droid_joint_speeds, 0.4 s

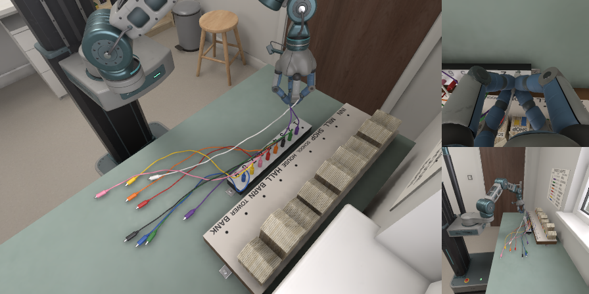R joints 11 -65 48 72 26 57 -6, 583 294 847, 19 -15 -97, 79 61 6, 5, tips 0 -12 153, 10 0 153, 0 12 154, -14 0 156. Torso joints 553. Camera 841 -270 1404, -43 41 -80, 74 68 -5

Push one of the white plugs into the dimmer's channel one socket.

[-0.04, -0.17, -0.02, 0.24, 0.38, -0.46, -0.50, 1.00, 0.000, 0.000, 0.000, 0.000, 0.000, 0.000, 0.000, 0.000, 0.000, 0.000, 0.000, 0.000, 0.000]
